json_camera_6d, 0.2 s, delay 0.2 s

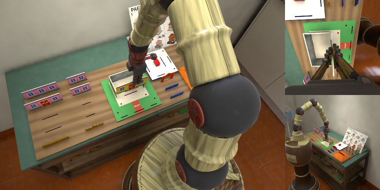R -33 -71 991, -7 48 87, 42 81 -41, 3. Base. Camera 984, 6 -47 -88
{"arm": {"position": [-0.033, -0.071, 0.991], "rotation": [0.904, -0.342, 0.255, 0.422, 0.807, -0.412], "gripper": 0.003}, "base": [0.000, 0.000, 0.000]}

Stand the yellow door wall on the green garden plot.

{"arm": {"position": [-0.038, -0.053, 1.033], "rotation": [0.904, -0.344, 0.252, 0.422, 0.810, -0.408], "gripper": 0.000}, "base": [0.000, 0.000, 0.000]}
